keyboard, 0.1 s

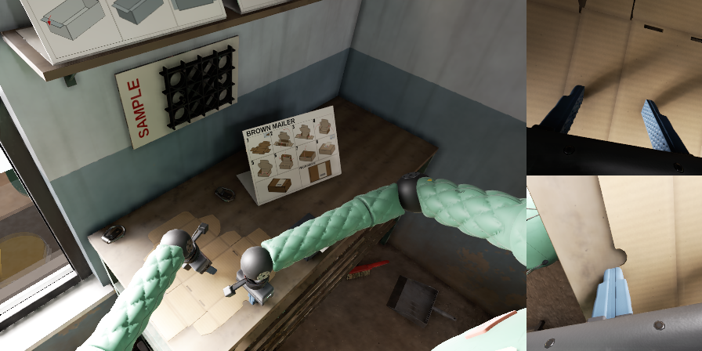R 41 1014 496, 0 100 0, -71 0 71, 0. L -120 1008 615, 30 90 30, 70 0 -71, 72. Base. Camera 1026, 5 69 72, 100 -7 0

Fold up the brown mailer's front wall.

-
